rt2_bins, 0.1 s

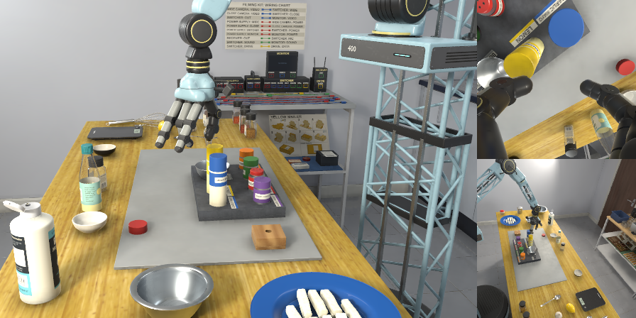R 711 -17 1105, -1 1 -100, 87 48 0, 62, tips 0 -44 169, 30 121 160, 0 42 170, -30 122 160. Base. Camera 1219 1116 1455, -46 -83 -31, -88 48 2

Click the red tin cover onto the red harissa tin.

0 147 134 119 129 128 141 149 128 128 128 128 128 128 128 128 128 128 128 127 128 128 128
